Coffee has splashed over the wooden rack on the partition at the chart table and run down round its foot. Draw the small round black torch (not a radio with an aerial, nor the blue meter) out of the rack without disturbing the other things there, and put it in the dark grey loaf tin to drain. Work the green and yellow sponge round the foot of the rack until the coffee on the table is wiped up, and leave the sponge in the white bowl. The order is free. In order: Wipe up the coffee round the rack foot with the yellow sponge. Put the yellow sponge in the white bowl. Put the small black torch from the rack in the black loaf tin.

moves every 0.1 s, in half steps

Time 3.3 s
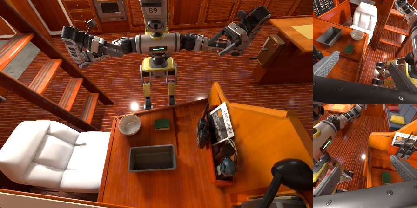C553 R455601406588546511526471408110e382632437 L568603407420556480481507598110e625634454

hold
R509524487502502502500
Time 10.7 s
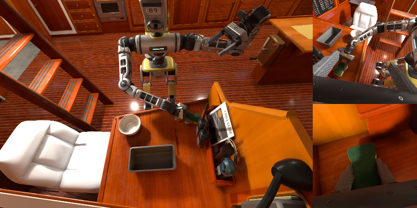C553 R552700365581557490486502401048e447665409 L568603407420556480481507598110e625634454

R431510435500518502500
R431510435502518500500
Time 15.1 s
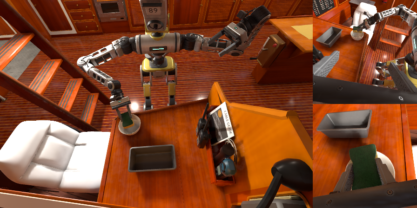C553 R449685358530562428406508468047e378646445 L568603407420556480481507598110e625634454

R506542499
R508566499
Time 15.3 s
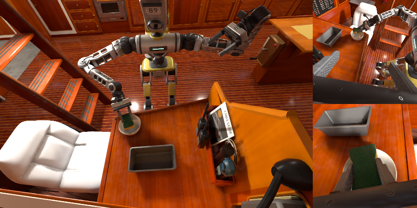C553 R450688358530562428406508468047e379648444 L568603407420556480481507598110e625634454

R508570499
R506562499e509520493
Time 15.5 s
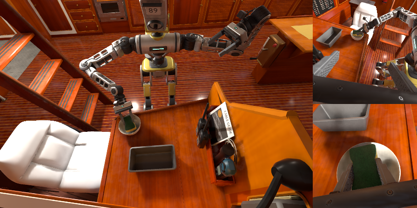C553 R451698358530562428406508468047e380651444 L568603407420556480481507598110e625634454

R506550499
R502536500500500500523
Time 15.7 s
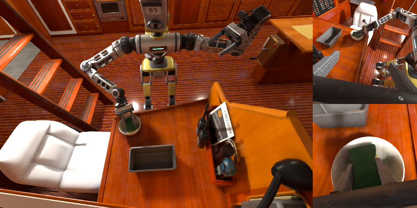C553 R451702358530562428406508468047e381653443 L568603407420556480481507598110e625634454

hold
R500504500
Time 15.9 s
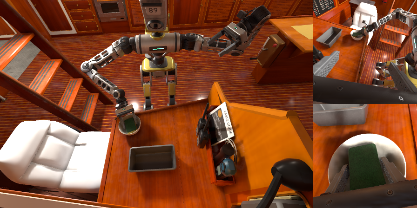C553 R451704358530562428406508468070e381654443 L568603407420556480481507598110e625634454

hold
hold
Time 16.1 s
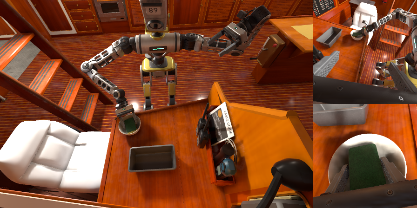C553 R451704358530562428406508468070e381654443 L568603407420556480481507598110e625634454

hold
R499460506
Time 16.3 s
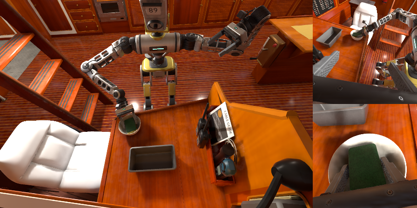C553 R451704358530562428406508468070e381654443 L568603407420556480481507598110e625634454

R497420506
R497408490500504498500
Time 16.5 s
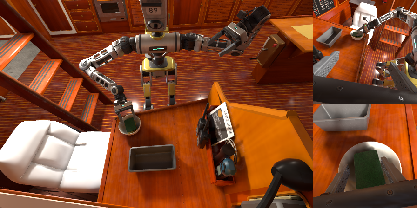C553 R451693358530562427406508468070e380651444 L568603407420556480481507598110e625634454

R501422468502508496489
R505454437501512492500e524490457
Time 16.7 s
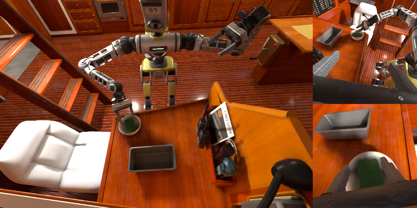C553 R451686354529562427405510471059e380648442 L568603407420556480481507598110e625634454

R509484413501516490484
R512502402501520488500
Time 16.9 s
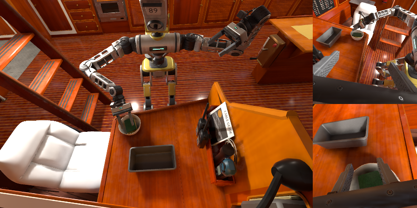C553 R452685344526561425404514478053e384649436 L568603407420556480481507598110e625634454

R512506402501520488494
R510508402501520488500
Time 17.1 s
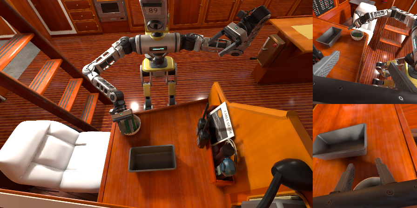C553 R453686336524560424403518483047e390651430 L568603407420556480481507598110e625634454

R510508402501520488493e562510443
R512508402501520488500e568506444
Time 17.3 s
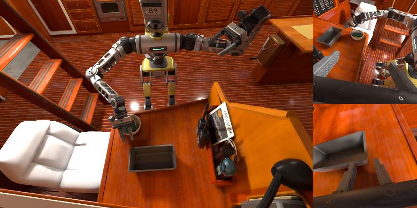C553 R454687323521560423403523492040e396652423 L568603407420556480481507598110e625634454

R510508408501518490500
R506504443501512494500
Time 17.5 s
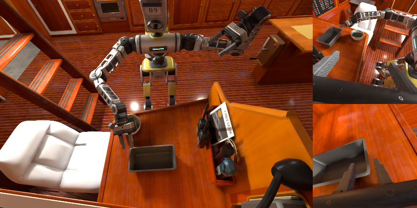C553 R455687316519560422404526497040e404653418 L568603407420556480481507598110e625634454

R502502480
hold
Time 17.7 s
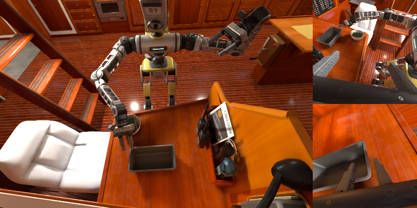C553 R455687313518560422404527499040e406653416 L568603407420556480481507598110e625634454

R500502500498500500500
hold
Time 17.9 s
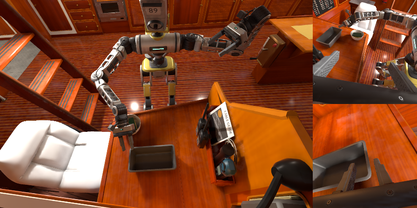C553 R456687313518559422404527499040e406653416 L568603407420556480481507598110e625634454

hold
R504522483
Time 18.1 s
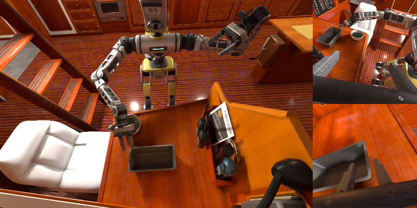C553 R455688313518559421404527499040e406653416 L568603407420556480481507598110e625634454

R508542467500498500500
R512550462
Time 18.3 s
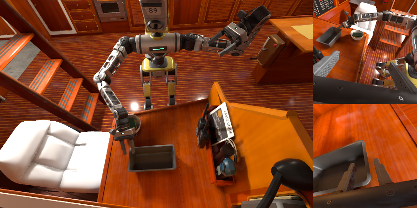C553 R456692310518559421404527498040e410655415 L568603407420556480481507598110e625634454

R509540469
R507532475
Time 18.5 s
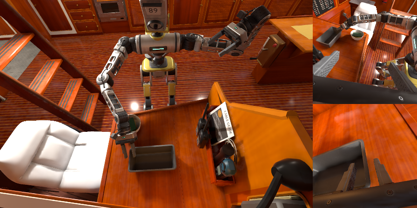C553 R457697305518559422404527498040e414656413 L568603407420556480481507598110e625634454

R506526479
R503516488
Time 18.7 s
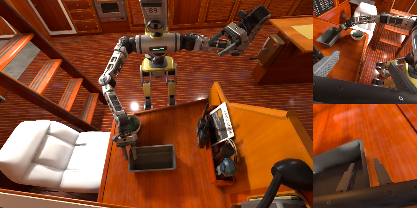C553 R458700303518559422404527498040e418657412 L568603407420556480481507598110e625634454

hold
hold
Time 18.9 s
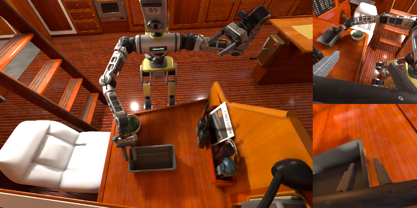C553 R458700303518559421404527498040e419657411 L568603407420556480481507598110e625634454

R500500500500500500460
hold
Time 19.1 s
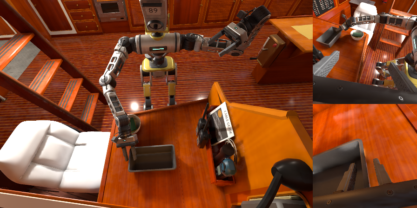C553 R458700303518559421404527498038e418657411 L568603407420556480481507598110e625634454

hold
hold
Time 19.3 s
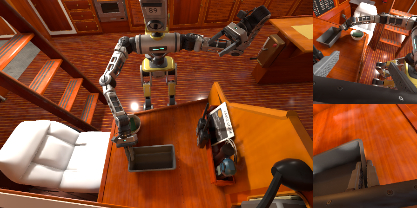C553 R458700303518559421404527498010e419657411 L568603407420556480481507598110e625634454

hold
R502500500500496500500
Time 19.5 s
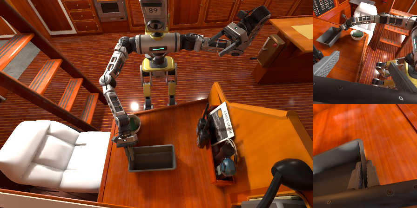C553 R458700303518559421404527498010e419657411 L568603407420556480481507598110e625634454

R504500498500490500500
R506500497500482500500
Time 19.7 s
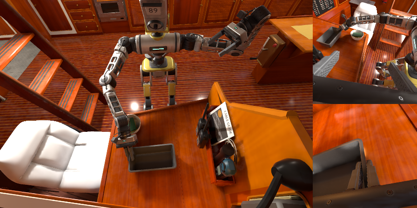C553 R458700303520559422404526495010e419657411 L568603407420556480481507598110e625634454

R508500497498476498500
R506500497498476498500
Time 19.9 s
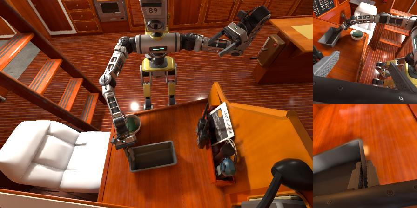C553 R459700303527559424405527487010e419657411 L568603407420556480481507598110e625634454

R508498497498476498500
R510498497496476500500
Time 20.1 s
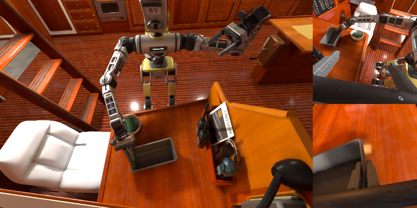C553 R460700302535558427407527476010e420657411 L568603407420556480481507598110e625634454

R512498497496476500500
R510498497498480500500
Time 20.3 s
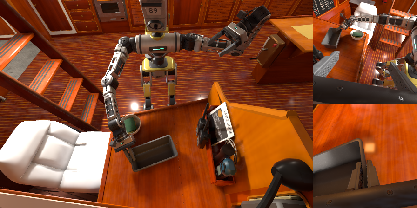C553 R461700302541558429409526468010e422658411 L568603407420556480481507598110e625634454

R506498497498486498530
R504498500498492498500
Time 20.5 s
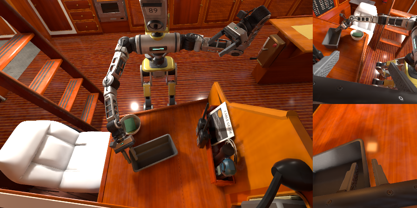C553 R461699302545557431411527464040e424658410 L568603407420556480481507598110e625634454

hold
hold
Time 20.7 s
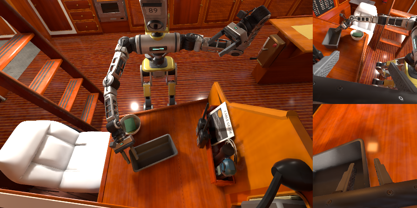C553 R462699302545557431411527464040e424658410 L568603407420556480481507598110e625634454

hold
hold
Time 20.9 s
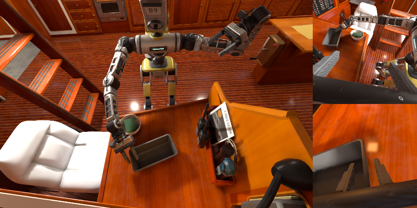C553 R462699302545557431411527464040e424658410 L568603407420556480481507598110e625634454

R500498500 L500496500
R500488500e500484500 L500486500e500486500
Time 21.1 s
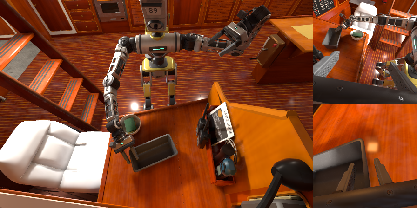C553 R462699302545557431411527464040e424658410 L568603407420556480481507598110e625634454

R500472500e500466500 L500472500e500470502
R500456500e500454500 L500458500e500458502
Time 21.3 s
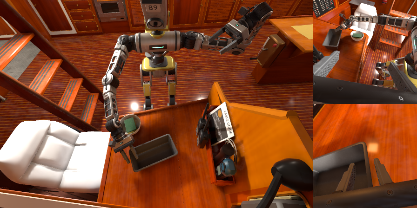C553 R462695302545557431411527464040e424655410 L568599407420556480481507598110e625631454

R500448502e496452500 L500448500e500452496
R500442500e494450501 L500444500e497448492
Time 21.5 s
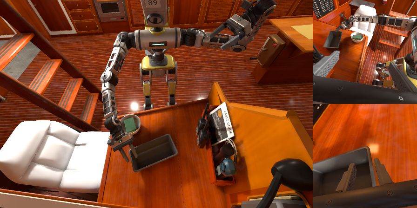C553 R462689302545557431411527464040e424650410 L568593407420556480481507598110e625626453

R498450500e498452500 L500450500e498452496
R500456500e500454500 L500454500e500456500
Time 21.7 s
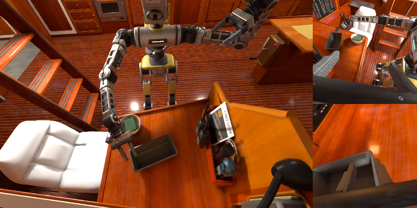C553 R461684302545557431411527464040e423645410 L568588407420556480481507598110e624620452

R500458500e500456500 L500456500e500456500
R500456500e500456500 L500456500e500456500
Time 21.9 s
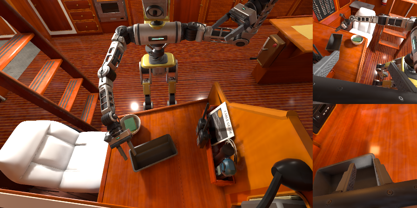C553 R462679302545557431411527464040e423640410 L568583407420556480481507598110e624616452

R500456500e500456500 L500456500e500456500
R500456500e500458500 L500458500e500458502
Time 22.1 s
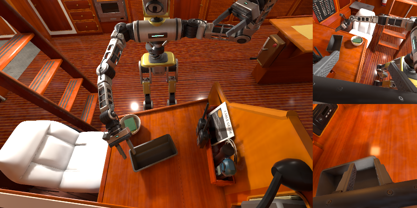C553 R461675302545557431411527464040e423635410 L568578407420556480481507598110e624611452

R500462500e502460500 L500462500e502460504
R500472502e506464499 L500472500e505464512
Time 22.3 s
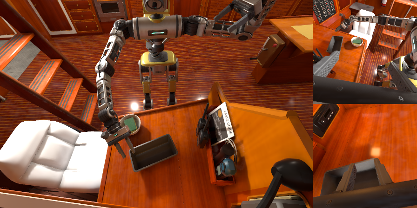C553 R461671302545557431411527464040e423631410 L568574407420556480481507598110e624607453

L500486500e503478510
R500496500
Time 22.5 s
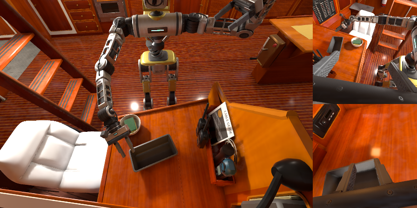C553 R461670302545557431411527464040e424628410 L568574407420556480481507598110e625604454

hold
hold
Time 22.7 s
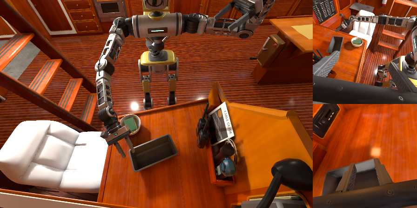C553 R461670302545557431411527464040e424628410 L568574407420556480481507598110e625604454

R500498500
R500498500 L500500498500498500494
